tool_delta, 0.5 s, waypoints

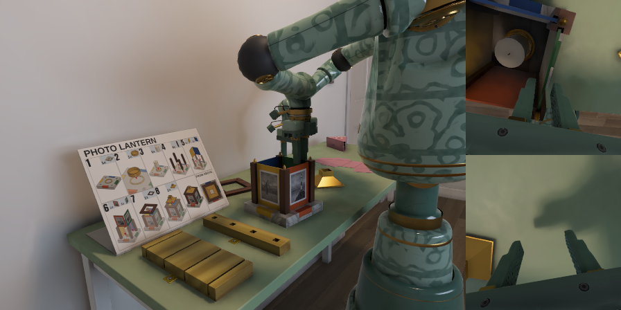R 218 320 1253, -1 100 0, -53 0 85, 57. L 192 238 923, 1 100 0, 75 -1 66, 22. Base. Camera 394, -1 23 97, 100 5 0

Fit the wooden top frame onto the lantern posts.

R498516510500500543497 L466435460500500500500 B500500500
